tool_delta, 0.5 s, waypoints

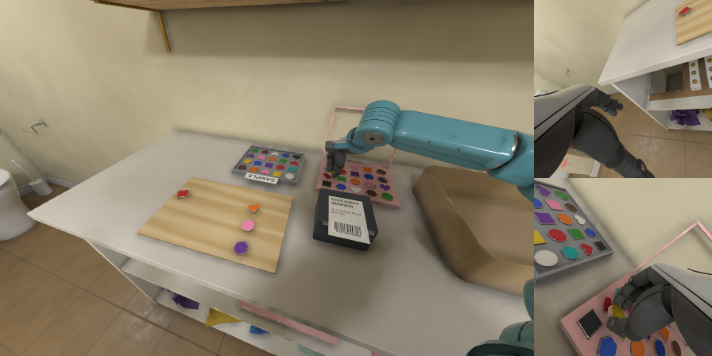R 210 328 455, 0 100 2, 4 -2 100, 20, tips 16 30 124, 23 64 125, 6 67 125. L -446 297 21, 0 100 0, 41 0 -91, 96, tips 15 12 123, 21 -106 124, 4 -106 125. Base. Head -24 38. Camera 380, 0 62 79, 100 0 0

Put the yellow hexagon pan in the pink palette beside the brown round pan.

R374512502500499524485t500502500i500500500m500497499 L500500500500500500500 B500500500 E501500
